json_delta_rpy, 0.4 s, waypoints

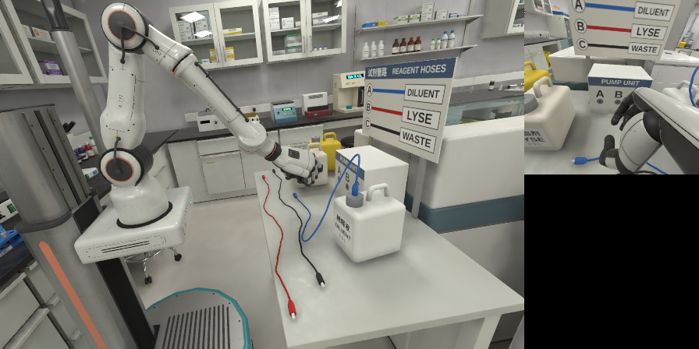R 626 71 122, 22 46 -86, 93 -36 4, 13, tips 25 42 154, 25 91 156, 9 62 105, -14 57 94, -31 56 84. Base. Camera 370 -725 495, 11 92 -38, 98 -17 -11

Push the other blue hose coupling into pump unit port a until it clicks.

{"arm": {"position": {"x": -13.2, "y": 45.1, "z": -81.5}, "rotation": {"roll": 0.9, "pitch": 2.7, "yaw": 18.7}, "thumb": {"thumb_x": 0.1, "thumb_y": 0.0, "thumb_z": 0.0}, "index": {"index_x": 0.0, "index_y": -0.1, "index_z": -0.1}, "middle": {"middle_x": 0.0, "middle_y": 0.1, "middle_z": 0.2}, "ring": {"ring_x": -0.1, "ring_y": 0.1, "ring_z": 0.1}, "little": {"little_x": 0.2, "little_y": -0.1, "little_z": -0.1}}, "base": {"forward": 0.1, "left": -0.1, "turn_left": 0.0}}
